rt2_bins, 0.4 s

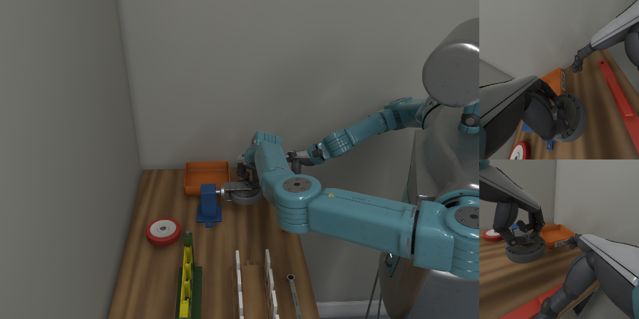R 470 -220 960, 32 50 -80, 87 -48 5, 96, tips 15 -36 107, 21 130 107, 4 130 108. L 542 -155 985, 0 0 -100, -73 69 0, 4, tips 17 -33 107, 19 -61 108, 7 -43 74. Base. Camera 246 848 1745, 26 -80 -54, -95 -31 0

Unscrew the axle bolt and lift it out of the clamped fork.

0 128 128 128 128 128 128 0 128 128 128 128 128 128 128 128 128 135 141 128 128 128 128 243 128 128 128 128 128 128 128 128 128 128 128 128
